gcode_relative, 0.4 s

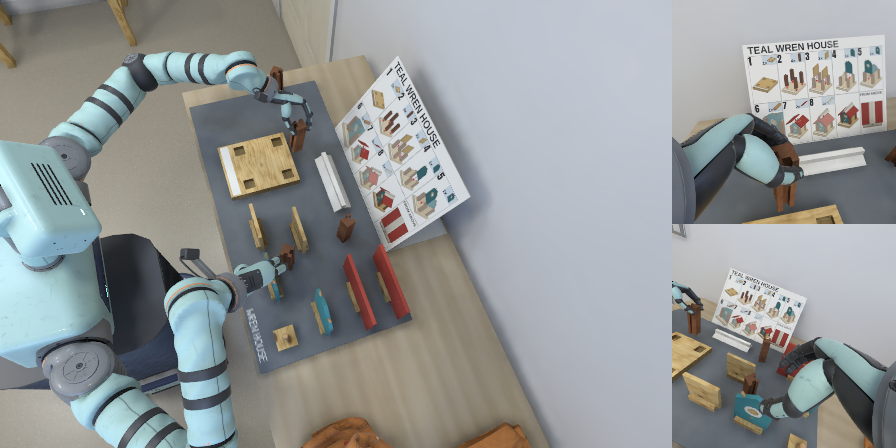R 458 -142 277, 4 45 -89, 100 -8 0, 48, tips 13 9 104, 18 70 105, 4 70 105. L 660 214 160, 9 -63 -77, -97 -22 7, 24, tips 13 -20 105, 18 -57 106, 4 -57 105. Base. Camera 463 -379 1044, 20 33 -92, 94 -34 9

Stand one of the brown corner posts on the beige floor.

T1 G91 G1 X-0.1 Y-0.3 Z0.0 A0.0 B0.0 C0.0 S48.4
T2 G91 G1 X-38.7 Y-53.3 Z1.1 A1.1 B2.6 C-10.4 S9.0
T2 M100 (thumb) 1.6 0.8 -0.3
